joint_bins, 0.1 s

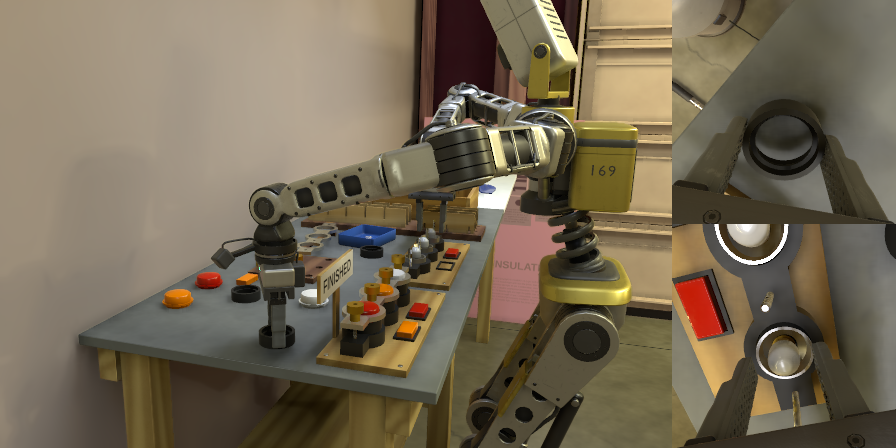R joints 109 47 -119 136 -92 70 -3, 295 -157 69, 0 1 -100, 100 -2 0, 44. L joints 99 72 -117 79 -83 73 34, 436 496 30, 0 0 -100, 48 -87 0, 57. Torso joints 410. Base. Camera 65 1339 417, 30 -93 -22, -95 -31 0

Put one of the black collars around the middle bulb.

132 128 132 124 137 132 122 103 136 130 133 130 127 141 129 124 128 128 128 128
